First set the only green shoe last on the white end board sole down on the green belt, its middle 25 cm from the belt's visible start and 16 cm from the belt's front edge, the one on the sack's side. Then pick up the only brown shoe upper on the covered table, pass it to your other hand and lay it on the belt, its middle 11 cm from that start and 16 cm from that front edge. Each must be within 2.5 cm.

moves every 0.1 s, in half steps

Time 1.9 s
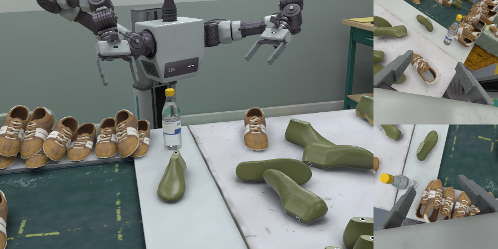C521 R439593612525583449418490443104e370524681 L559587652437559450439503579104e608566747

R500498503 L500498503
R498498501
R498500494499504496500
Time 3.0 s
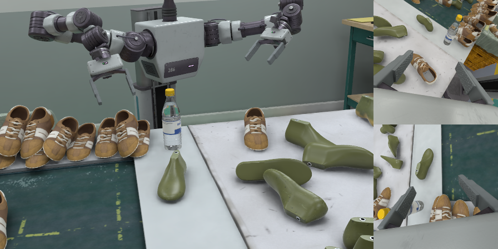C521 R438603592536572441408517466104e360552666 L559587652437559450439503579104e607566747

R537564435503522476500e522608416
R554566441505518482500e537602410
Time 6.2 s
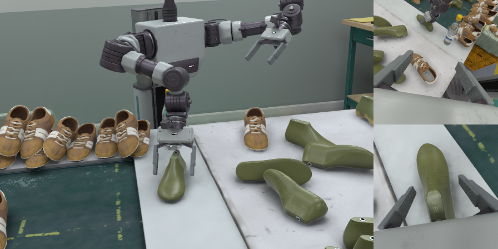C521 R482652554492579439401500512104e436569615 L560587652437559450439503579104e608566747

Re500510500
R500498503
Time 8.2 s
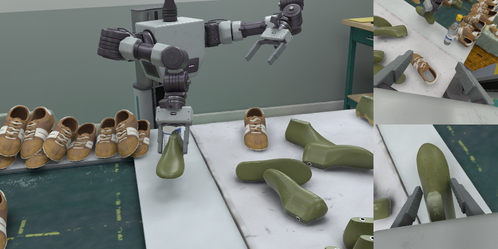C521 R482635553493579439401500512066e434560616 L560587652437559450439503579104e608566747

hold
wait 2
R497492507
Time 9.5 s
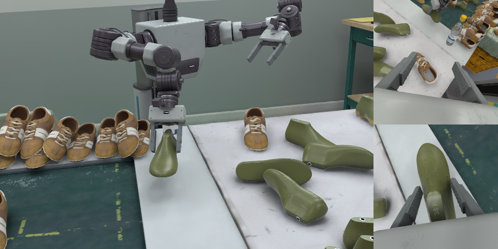C521 R475634554494579439400500509066e425560617 L560590652442560445433503574081e608569750

R392482500498490501500 L497528507503466500460
R388484500498490501500e387512530 L499530506504464499460
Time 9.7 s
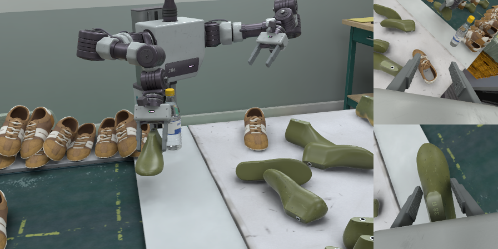C521 R463632553497579438400500506066e412561620 L559592653449561439424502565063e609571753

R388486500500490500500e390516538 L502532506504462499500
R388486500500492500500e396522543 L503532508503462500500
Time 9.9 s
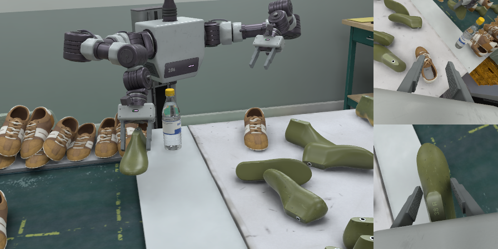C521 R452631553499579438400500502066e400562624 L559596653458562434416501554045e609572755

R389490505498492501500e399530551 L502532510503462500500
R390490506497492500500 L502532510504462499500
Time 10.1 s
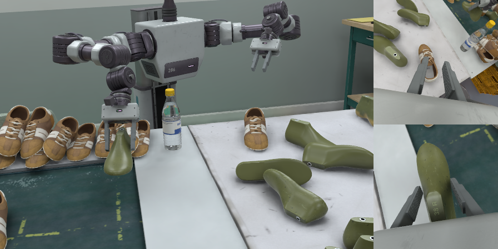C521 R440631553501579438400500498066e389565629 L560599653467562429409500542032e610573756

R388496507498492501500 L502536510504462499500
R388498507498492501500 L502534510504464499500
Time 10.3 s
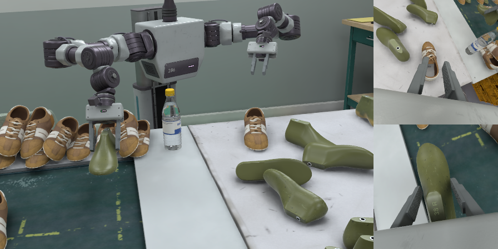C521 R428631554503579438400500495066e379570636 L560603654477564426404500529032e609573755

R389506512498490501500 L504536512504464499500
R393508514499490498500 L504536512504462499500e493480459
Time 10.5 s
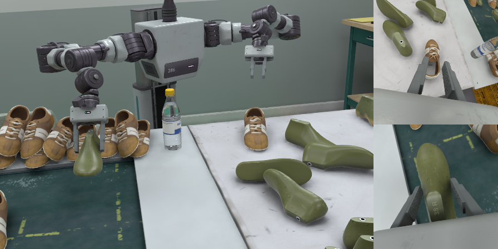C521 R416632555505579439400500491066e372576643 L560607655487565425401499517032e609573752

R391512515500492500500 L504538512504462499500e488462452
R393512514498492501500 L504538512503462500500e482452442
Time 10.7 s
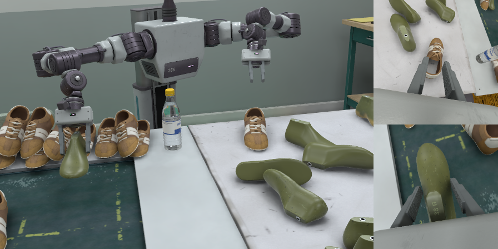C521 R405634556508579439401500488066e366581649 L560611656497566425400499503032e608569747

R400530514498492501500 L503540515506462501500e475448430
R414550514497492500500 L503540515506462501500e463440416
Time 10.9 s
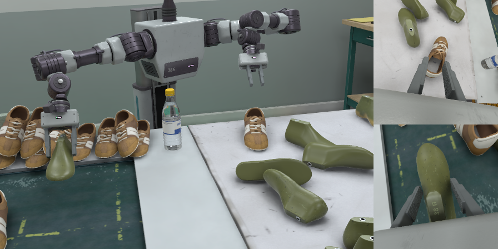C521 R394637557510579439401500485066e362585655 L561615657507567426401499490032e606564741

R442572511 L503540515504462499500e451432405
R475578506 L502538513504464499500e436428401
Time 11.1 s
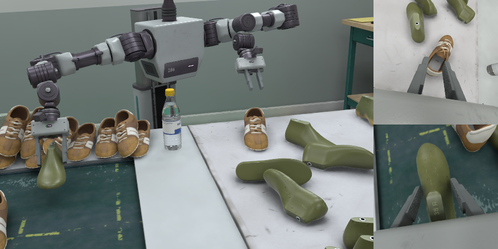C521 R387645558511579439401500483066e360589659 L561620658517568429403499477032e601557732

R496568505 L502532513503468500500e433434411
R503546505 L504524512503476500500e440446432
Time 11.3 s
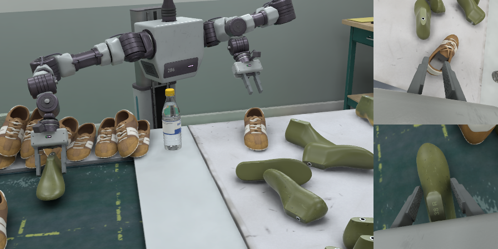C521 R386654558511579439401500483066e360590660 L561623659525569432406500466032e594550723

R505522507 L505512511502484499500e459466455
L503504508e480482478
